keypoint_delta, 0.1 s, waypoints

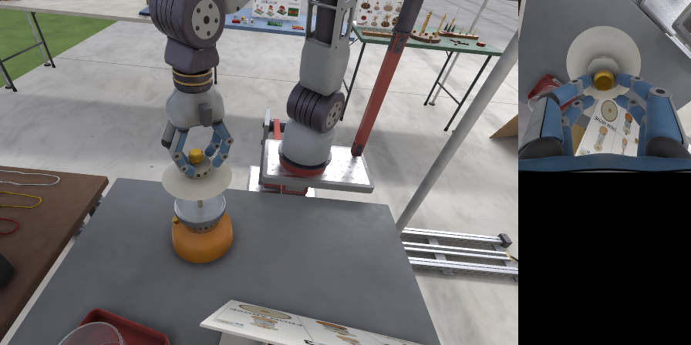R -88 348 427, 0 100 0, 85 0 52, 36, tips 18 -26 146, 18 26 146, -18 25 146, -18 -25 147. Base. Camera 623, 5 66 75, 100 -8 0

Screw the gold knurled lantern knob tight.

R500500500497501497503501504t500500500i500499499m500500500r500500500 B500501500
